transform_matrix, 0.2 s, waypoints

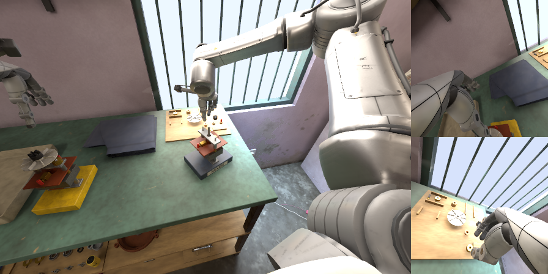R 646 -305 121, 3 0 -100, 74 -67 2, 25, tips 15 30 134, 25 71 135, 7 72 136, -11 43 72. L 658 190 275, 0 0 -100, -100 0 0, 104, tips 9 10 133, 25 -112 135, 6 -113 135, -11 -113 131. Base. Head -27 41. Camera 131 -39 496, 67 -35 -65, -46 -89 0
right matrix: 0.668 0.743 0.027 0.646 0.744 -0.669 -0.001 -0.305 0.017 0.021 -1.000 0.121; gripper: 0.025; thumb: 0.015 0.030 0.134; index: 0.025 0.071 0.135; middle: 0.007 0.072 0.136; ring: -0.011 0.043 0.072
left matrix: 0.001 -1.000 -0.002 0.658 -1.000 -0.001 0.001 0.190 -0.001 0.002 -1.000 0.275; gripper: 0.104; thumb: 0.009 0.010 0.133; index: 0.025 -0.112 0.135; middle: 0.006 -0.113 0.135; ring: -0.011 -0.113 0.131
base: 0.000 0.000 0.000
head: -0.475 0.708

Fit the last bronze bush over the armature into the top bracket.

right matrix: 0.777 0.629 0.021 0.674 0.630 -0.777 -0.013 -0.325 0.008 0.024 -1.000 0.091; index: 0.025 0.071 0.136
left matrix: 0.001 -1.000 -0.002 0.659 -1.000 -0.001 0.000 0.190 0.000 0.002 -1.000 0.275
